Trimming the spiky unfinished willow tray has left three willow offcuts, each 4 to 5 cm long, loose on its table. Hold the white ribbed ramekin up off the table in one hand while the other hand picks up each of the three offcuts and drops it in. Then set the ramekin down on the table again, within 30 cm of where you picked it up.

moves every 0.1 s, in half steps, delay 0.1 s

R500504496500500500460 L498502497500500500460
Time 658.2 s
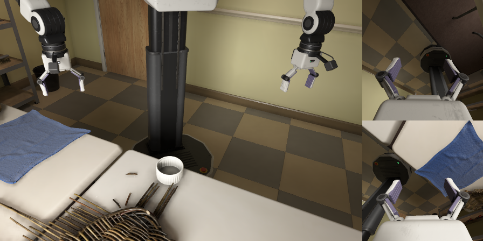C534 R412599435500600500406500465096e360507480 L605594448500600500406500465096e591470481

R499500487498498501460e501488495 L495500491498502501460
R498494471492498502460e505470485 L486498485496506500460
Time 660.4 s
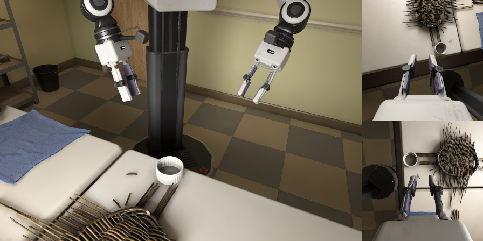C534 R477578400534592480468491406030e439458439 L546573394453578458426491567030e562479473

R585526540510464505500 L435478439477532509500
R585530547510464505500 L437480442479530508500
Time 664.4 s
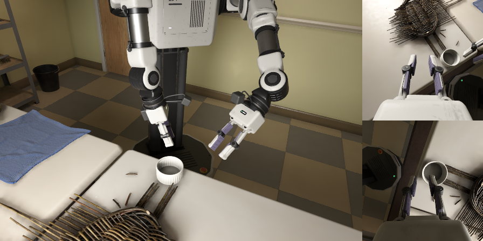C534 R497626413532595499498500400030e468504439 L532609380438567459445500583030e561535470

R498546497e508540505 L498546497e503538501
R501540497e509536506 L498540497e503534501
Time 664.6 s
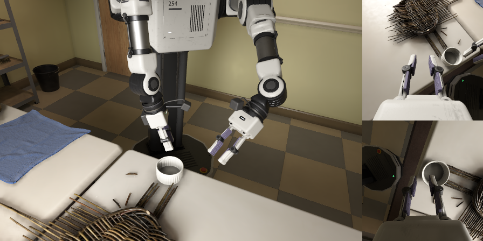C534 R497631412532595499498500400030e468508439 L532613380438567459445500583030e561540470

R501530497e508526509 L500530496e504524502
hold
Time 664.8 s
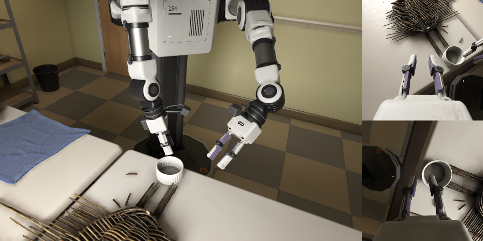C534 R497634412532595499498500400030e468512439 L532617380438567459445500583030e561543470

hold
hold
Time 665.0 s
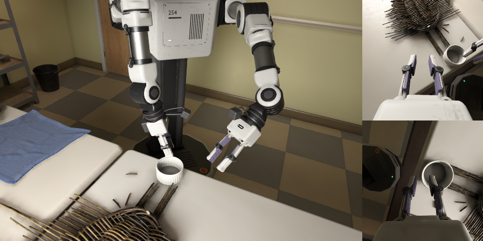C534 R498635412532595499498500400030e468512439 L532617380438567459445500583030e561543470

hold
R498506497
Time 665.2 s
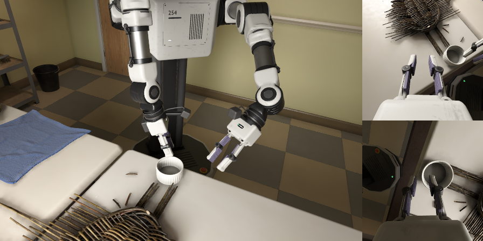C534 R497635413532595499498500400030e468512439 L532617380438567459445500583030e561543470

hold
R499506498
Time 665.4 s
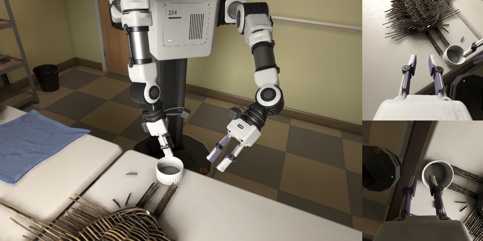C534 R497635412532595499498500400030e468512439 L532617380438567459445500583030e561543470

R501510497
R503518498
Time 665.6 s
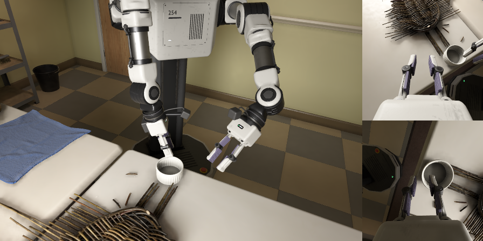C534 R497635413532595499498500400030e468513439 L532617380438567459445500583030e561543470

R505530497
R506536499
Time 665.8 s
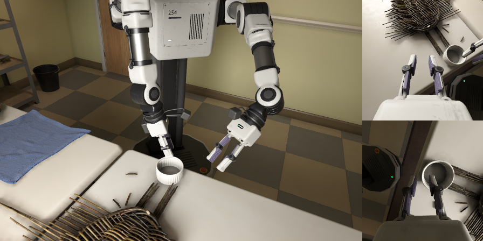C534 R498637413532595499498500400030e469514438 L532617380438567459445500583030e561543470

R504538500
R503530498
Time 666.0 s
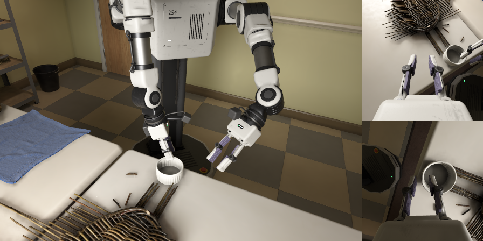C534 R499641413532595499498500400030e470517437 L532617380438567459445500583030e561543470

R501522497
R500514496
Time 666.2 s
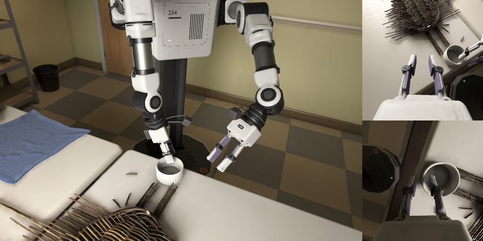C534 R499643413532595499498500400030e471519437 L532617380438567459445500583030e561543470

hold
hold
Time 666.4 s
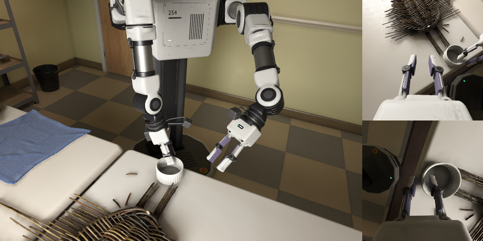C534 R499644413532595499498500400030e471520436 L532617380438567459445500583030e561543470

R499502498
R499502498500500500470
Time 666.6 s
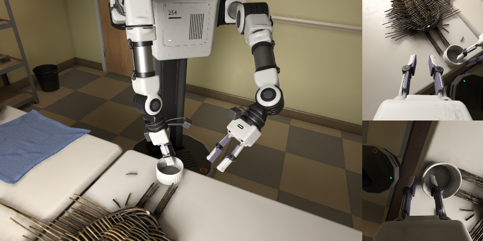C534 R499644413532595499498500400030e471520436 L532617380438567459445500583030e561543470

hold
hold
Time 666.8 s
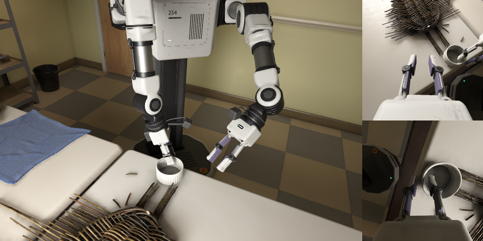C534 R499644413532595499498500400008e471520437 L532617380438567459445500583030e561543470

hold
hold
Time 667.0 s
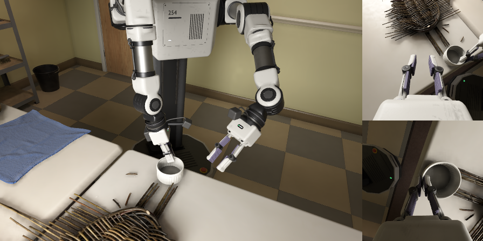C534 R499644413532595499498500400006e471520437 L532617380438567459445500583030e561543470

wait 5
R499504498
hold
hold
R499496498502498499500
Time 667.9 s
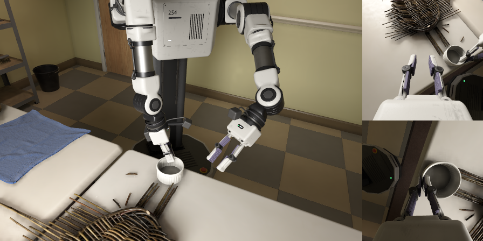C534 R499644413532595499498500400006e471520437 L532617380438567459445500583030e561543470

R499488498502494499500
R505472492500486500500
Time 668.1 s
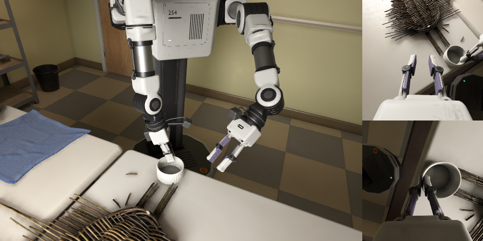C534 R499643413532595500499501400006e470519437 L532618380438567459445500583030e561543470

R513460487500482500500
R528448476500478500500
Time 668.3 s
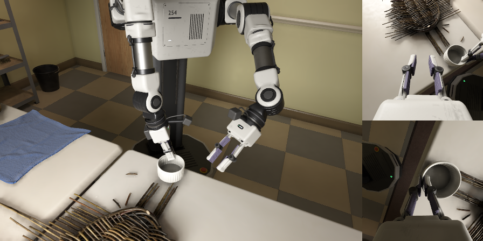C534 R500639412532595502505500400006e471516438 L532617380438567459445500583030e561543470

R540446466500476500500
R554450453499474498500
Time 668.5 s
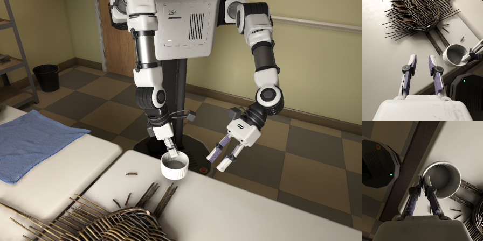C534 R504634409532595505513501401006e473514440 L532617380438567459445500583030e561543470

R562460448499474498500
R563474445499476498500
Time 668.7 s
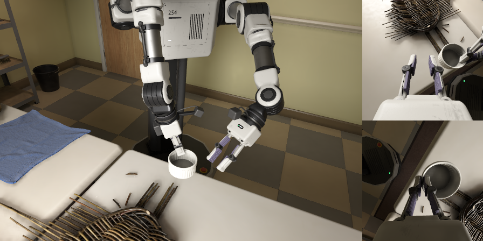C534 R510629405531595508522501402006e476514441 L532617380438567459445500583030e561543470

R559484450499478498500
R546490460499484498500
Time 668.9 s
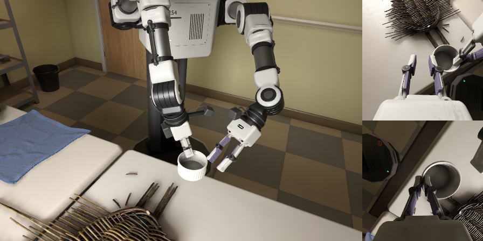C534 R516627400530595510530501405006e480517441 L532618380438567459445500583030e561543470

R531496474499490498500
R515498486
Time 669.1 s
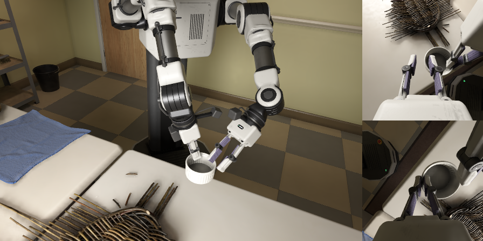C534 R519627397530595511533501406006e481519441 L532618380438567459445500583030e561543470

hold
L498504497
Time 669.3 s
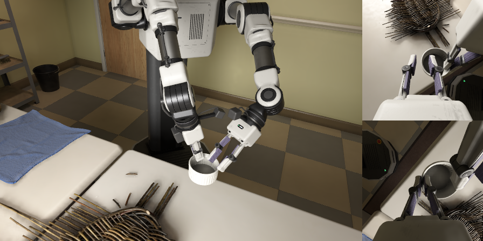C534 R520626397530595511534500406006e482520441 L532617380438567459445500583030e561543470

hold
hold
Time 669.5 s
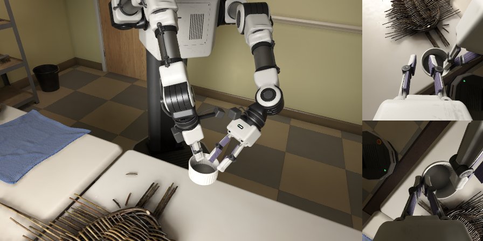C534 R520626397530595511534500406006e482520441 L532618380438567459445500583030e561543470

L497510495
L495516496
L492528495
